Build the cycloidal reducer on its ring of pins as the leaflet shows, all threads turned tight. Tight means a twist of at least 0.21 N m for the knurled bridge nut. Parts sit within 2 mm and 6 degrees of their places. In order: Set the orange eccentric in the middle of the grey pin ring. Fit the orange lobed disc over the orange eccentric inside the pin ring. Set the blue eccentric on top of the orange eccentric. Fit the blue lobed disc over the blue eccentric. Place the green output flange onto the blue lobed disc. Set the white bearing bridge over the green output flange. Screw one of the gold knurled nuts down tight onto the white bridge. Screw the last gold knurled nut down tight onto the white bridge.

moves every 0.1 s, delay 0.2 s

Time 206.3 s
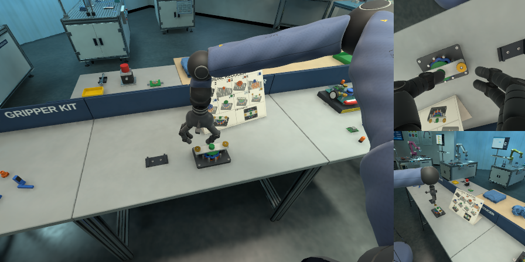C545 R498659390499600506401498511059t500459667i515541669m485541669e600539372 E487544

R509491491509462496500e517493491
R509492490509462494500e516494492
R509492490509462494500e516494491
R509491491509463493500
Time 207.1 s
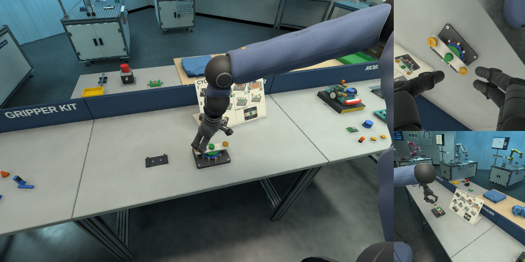C545 R506652383493596528448520417060t500458668i515541669m485541669e612532365 E487544

R509492491511465488500
R509491491511465487500
R509492490511465486500
R509492490512465485500e514499491
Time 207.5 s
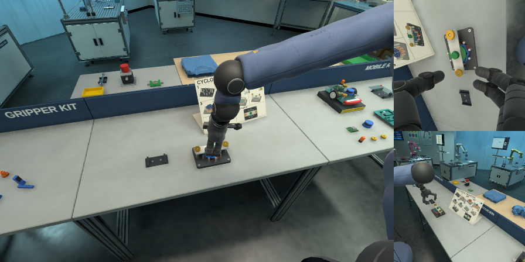C545 R510649380490592538502538408060t500458668i515541669m485541669e616529362 E487544

R509492491512467484500
R508492491511470484500
R507493492510473485500
R506494493509477487500
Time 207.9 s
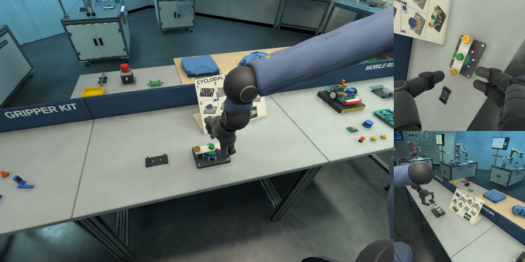C545 R514646377488587547555546430060t500458668i515541669m485541669e620528359 E487544

R504495494507482489500
R503497495505488492500
R501497497504492495500e507501496
R500498498
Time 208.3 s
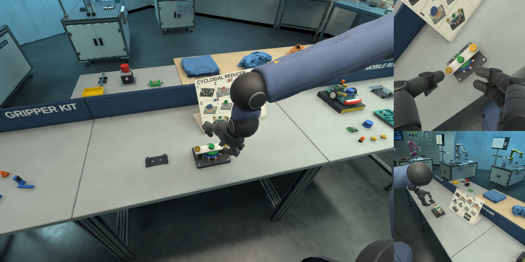C545 R517643375486583554582540459060t500458668i515541669m485541669e623529358 E487544

hold
hold
hold
hold
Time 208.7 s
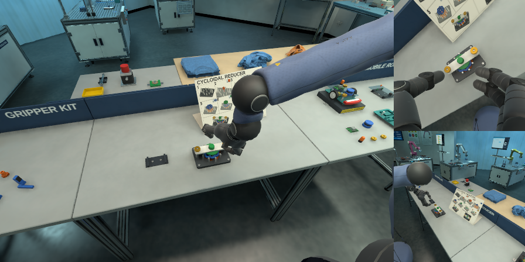C545 R518643374486582555587537467060t500458668i515541669m485541669e623528358 E487544

hold
R498498498
hold
hold
R499499498
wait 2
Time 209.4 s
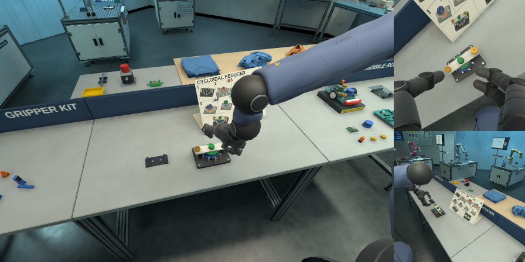C545 R517643374486582555587537467060t500458668i515541669m485541669e622528358 E487544

hold
hold
hold
hold
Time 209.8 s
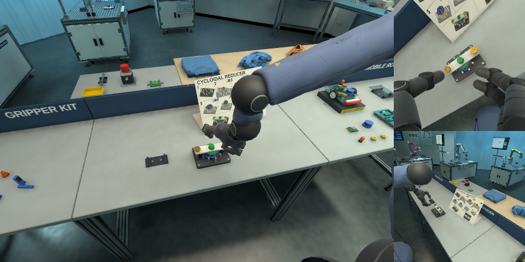C545 R517643374486582555587537467060t500458668i515541669m485541669e622528358 E487544

hold
hold
hold
hold
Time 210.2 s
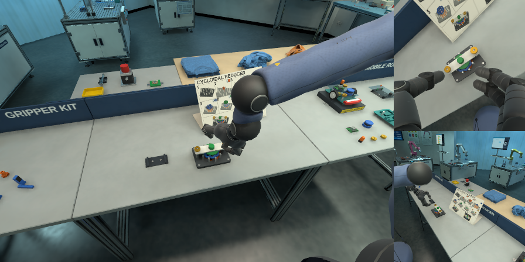C545 R517643374486582555587537467060t500458668i515541669m485541669e622528358 E487544

done
